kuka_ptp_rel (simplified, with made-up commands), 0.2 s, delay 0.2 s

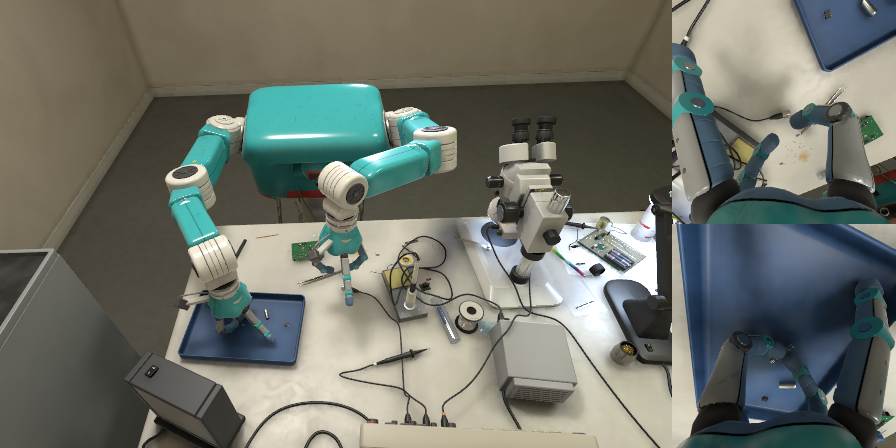R joints 113 31 -70 36 91 -101 -118, 673 -163 12, -1 1 -100, -85 53 1, 1, tips 0 -7 111, 87 0 115, 0 7 111, -89 0 114. L joints 127 34 -80 59 -74 93 -27, 610 58 95, 13 -5 -99, 16 -98 8, 21, tips 0 17 111, 97 0 108, 0 -17 111, -96 0 108. Torso joints 129. Camera 1135 58 760, -71 -1 -71, 2 100 -3

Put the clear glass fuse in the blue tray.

R: PTP_REL {A1 -0.12, A2 0.04, A3 0.00, A4 0.04, A5 -0.03, A6 0.08, A7 -0.04}
R: GRIP(0.5)
L: PTP_REL {A1 0.00, A2 -0.04, A3 -0.01, A4 -0.07, A5 0.00, A6 0.01, A7 -0.03}
L: GRIP(20.6)
